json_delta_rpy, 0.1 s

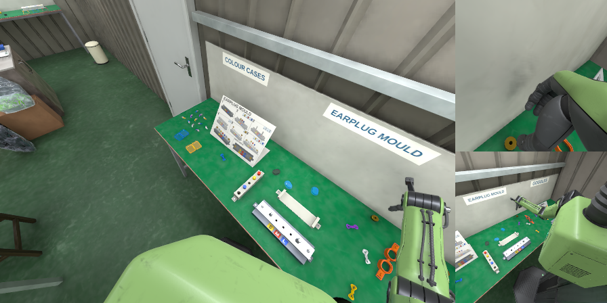R 535 -556 156, 26 1 -97, 3 -100 0, 40, tips 15 20 124, 24 74 125, 6 74 125, -10 40 66. Base. Camera 117 28 799, 54 23 -81, 39 -92 0

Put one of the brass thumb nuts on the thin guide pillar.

{"arm": {"position": {"x": 0.5, "y": -0.2, "z": -10.8}}}
